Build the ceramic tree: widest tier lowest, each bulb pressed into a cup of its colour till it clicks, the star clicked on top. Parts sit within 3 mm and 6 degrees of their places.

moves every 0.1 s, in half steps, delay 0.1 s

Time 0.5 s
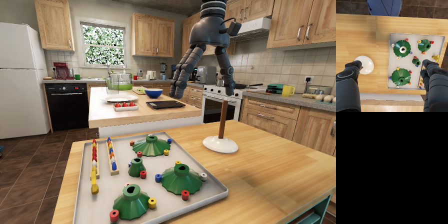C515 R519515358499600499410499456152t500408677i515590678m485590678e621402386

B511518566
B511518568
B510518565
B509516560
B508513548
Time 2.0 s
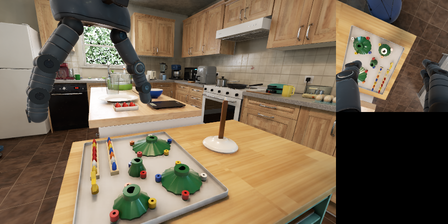C515 R472515321500600499427499431152t500408677i515590678m485590678e561401378

R501496503t500506500i500494500m500494500e503494499
R502496511500502500500t500512500i500488500m500488500e510482495
R507508533500508500500t500511500i500489500m500489500e518484503
R512524556500512500500t500510499i500490499m500490499e524502520
R515534579500516500500t500507500i500489500m500489500e530522539
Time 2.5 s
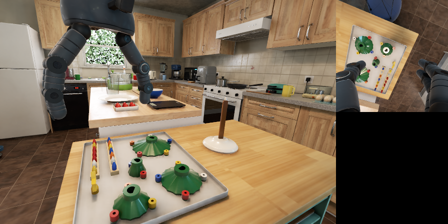C515 R473517328500600499424500435133t500421677i515577678m485577678e566398379

R516540592500518500500t500506500i500489500m500489500e531534546
R516542596500518500500t500506500i500488500m500488500e533536547
R517542595502518501500t500506500i500489500m500489500e532536545
R518542593502518501500t500507500i500489500m500489500e531536542
R520542593502518501500t500508500i500488500m500488500e528536539
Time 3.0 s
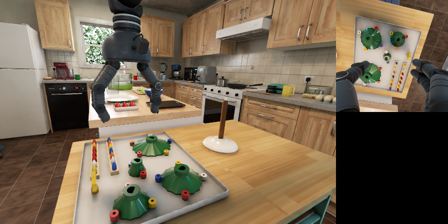C515 R478529355500600499414499449106t500431677i515560678m485560678e575407391

R517542595502518501500t500509500i500488500m500488500
R517542595502518501500t500509500i500488500m500488500
R517542595503518499500t500509500i500488500m500488500e527554541
R517542595503518499500t500509500i500488500m500488500e526552538
R517542590502518501500t500509500i500489500m500489500e523542530
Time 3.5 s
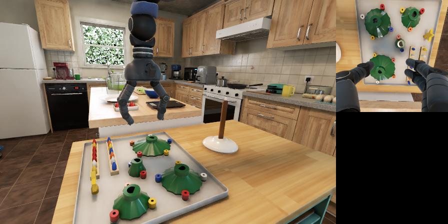C515 R482541381500600499407500464074t500445677i515542678m485542678e583418402

R516538586502518501500t500510500i500495500m500495500
R513532567502514501500t500511500i500496500m500496500
R511524549502510501500t500512500
R507520533502506501500t500504499i500496499m500496499
R504522523502504501500t500516496i500486497m500486497
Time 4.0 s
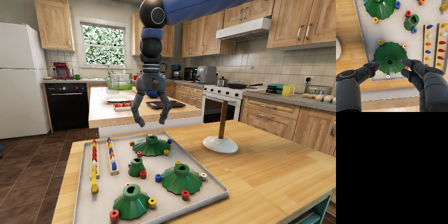C515 R485550399500600499403500475052t500460677i515535678m485535678e588426407

R502524511t500504499i500498499m500498499
R501522503t500515497i500491498m500491498
R501516498t500497502i500507502m500507502
R501510498500502500500
R501504498
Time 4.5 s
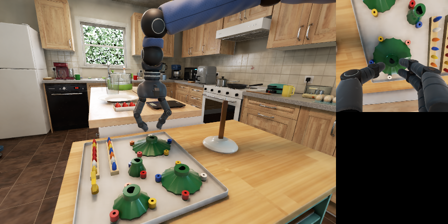C515 R486556401500600500403500477042t500467676i515531678m485531678e588429408

R500500496i500503500m500503500
Re491498495
hold
hold
hold
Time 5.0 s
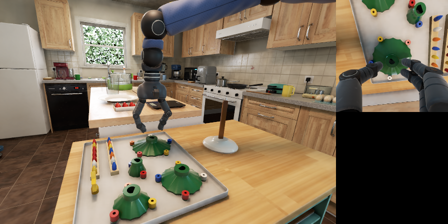C515 R486556401500600500403500477047t500465677i515534678m485534678e587429407

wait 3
R500496496
R500494496
R500494496
hold
hold
R501506498
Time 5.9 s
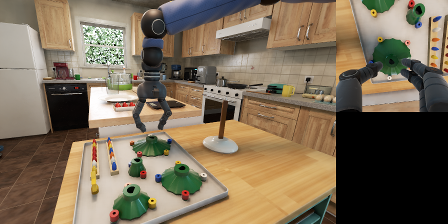C515 R485556400500600500403500477047t500465677i515534678m485534678e587428407

R501516498
R500528500
R500534500
R500532500
R501526498t500504500i500496500m500496500
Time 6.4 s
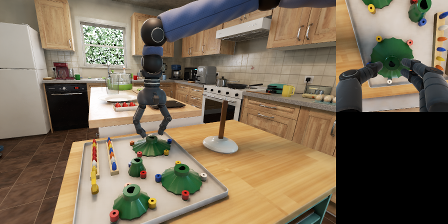C515 R486564401500600500403500477047t500465677i515534678m485534678e586434408

R501520498t500505500i500495500m500495500
R501514498t500505500i500495500m500495500
R499506497t500501500i500495500m500495500
R500502496t500504499i500498500m500498500
Rt500512497i500493498m500492498
Rt500520494i500488496m500487496
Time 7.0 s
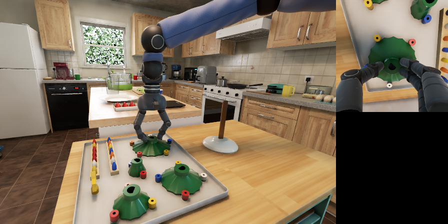C515 R486567401500600500403500477039t500468677i515529678m485530678e585436409

Rt500521493i500486496m500485496
Rt500521493i500485496m500484496
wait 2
R501492498
R501482498
R499464497e500482496
R501444496e503466493
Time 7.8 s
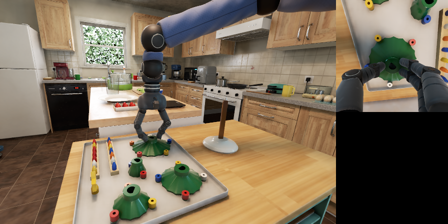C515 R486564401500600500403500477023t500478674i515524677m485524677e586434408

R514426497500496500500t500512496i500490497
R528406500500494500500t500513496i500489497m500489497
R545402505500490500500m500489496
R561410504501486498500t500513495e561446502
R571416506501482498500e568446501
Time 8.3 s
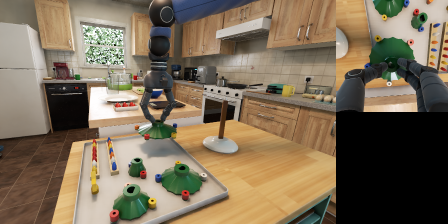C515 R495543402499600500405499470023t500478675i515523677m485524677e599420409

R572416507501482498500e575450501
R572418507499484497500e575454499
R572416507499484497500e576456497
R573418505501482498500e579460496
R577422506500482500500e579464494
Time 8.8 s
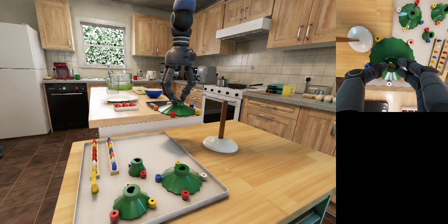C515 R515522404499600501411500455023t500478675i515523677m485524677e621407408

R585434507499482497500e586470495
R593446508499480497500e591480497
R600464509499478497500e597492499
R603480510501480498500e601504500
R599492510501482498500e592512501
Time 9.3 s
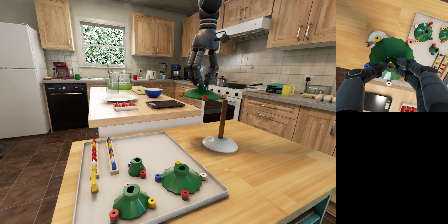C515 R540511408499600500421500439023t500478675i515523677m485524677e647402407

R590496507499482497500e585514501
R569498503499488497500e566514500
R551498502501492498500e549514500
R536502501e534512500
R527502502e527512502
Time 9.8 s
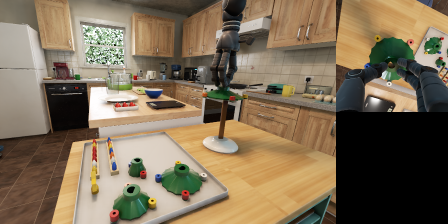C515 R557512410500600500427500431023t500478675i515523677m485524677e664405407

R520502499e518512503
R511502498e512510502
R503500497e506506502
Re501504503
hold
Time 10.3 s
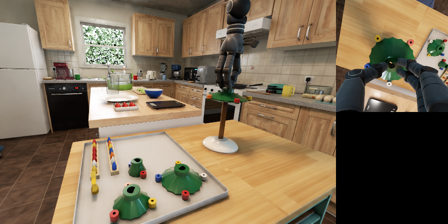C515 R560513410500600500427500431023t500478675i515523677m485524677e667407407

hold
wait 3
R499500497
R498506499
R498512499
R499514497
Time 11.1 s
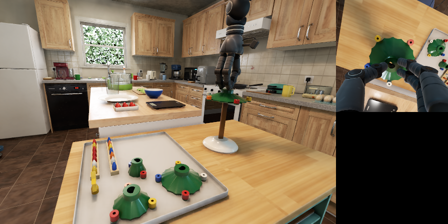C515 R560515410500600500427500431023t500478675i515523677m485524677e666408408

R500514496
R501512496
hold
hold
hold
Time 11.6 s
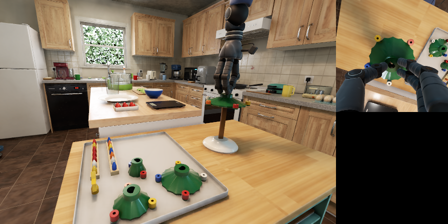C515 R560519410500600500427500431023t500478675i515523677m485524677e666409409

R501506498e499504502
R501520498500500500500e498510506
R501536496e494522510
R501548498e493526512
R501552496e492528514
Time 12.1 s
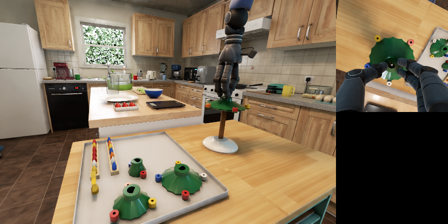C515 R560525410500600500427500431023t500478675i515523677m485524677e665412410

R501550496e492528514
R501552496e492530514
R501550496e493530512
R501552496e493530512
R501550496e495532513
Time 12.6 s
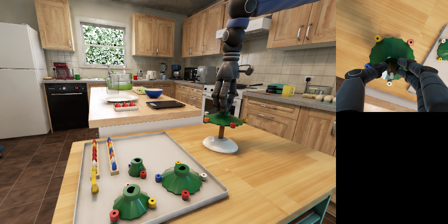C515 R560539410500600500427500431023t500478675i515523677m485524677e662419414

R503540497504500506500e516540513
R504530495508500514500e543550510
R507518494512500524500e580566505
R507512494516498530500e601582500
R507510494516498530500t500513496i500489497m500490498e600588496
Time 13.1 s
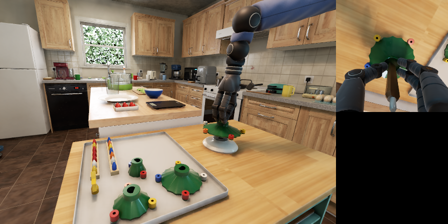C515 R561549410488599506427496431012t500483673i515517675m485517675e676433416

R503514493515498527500i500494499
R501518492511500521500i500495499m500489497
R501522492507500516500t500510497m500488497
R499524491503498510500t500511496i500497499m500489497
R499528491
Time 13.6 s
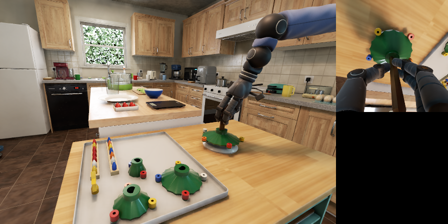C515 R561552411469594517429489430005t500485673i515509673m485517676e690444414

R502526490
R500528489t500511497i500498500
hold
R502518490t500508498m500493498
Rt500503499i500499500m500498500
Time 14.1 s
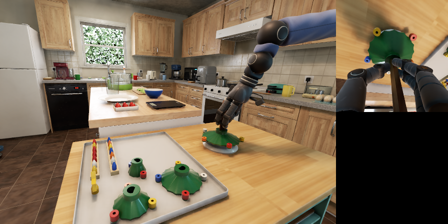C515 R561555411468593517430488430004t500486673i515509674m485516676e691446414

Rt500499500i500501500m500501500
Rt500498500i500502500m500502500
Rt500497500i500504500m500503500
Rt500497499i500505500m500503499
R500500494t500484502i500522503m500514501
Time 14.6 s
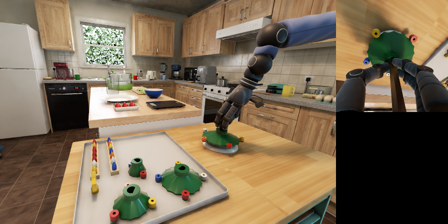C515 R561556410468593516430488429011t500482673i515511673m485520676e691447414

Rt500477503i500530504m500517502
Rt500474504i500531504m500514502
Rt500490502i500512502m500507501
Rt500500501i500500501
Ri500495500
